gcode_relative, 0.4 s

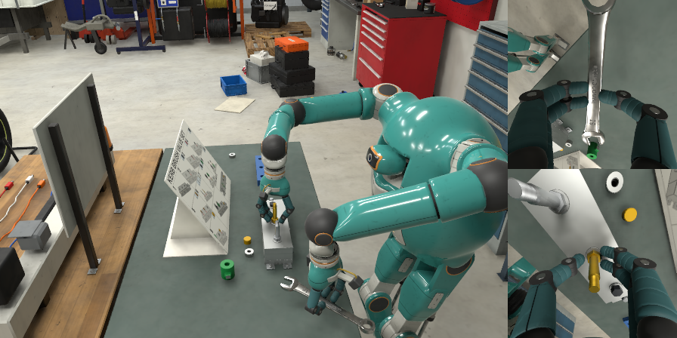R 483 3 80, 0 1 -100, 79 -61 -1, 22, tips 0 -20 146, 12 19 147, -12 19 147. L 461 375 103, -11 -9 -99, 79 59 -14, 12, tips 0 17 130, 12 -13 131, -12 -12 131. Base. Camera 732 1007 830, -16 -86 -49, -98 20 -4

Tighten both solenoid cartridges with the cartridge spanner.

T1 G91 G1 X0.1 Y0.1 Z0.9 A0.0 B0.0 C1.9 S10.6
T1 M100 (thumb) 0.0 5.4 0.1
T1 M100 (index) 0.0 -4.2 -0.4
T1 M100 (middle) 0.0 -4.4 0.0
T2 G91 G1 X0.0 Y0.0 Z0.0 A0.0 B0.0 C0.0 S0.0
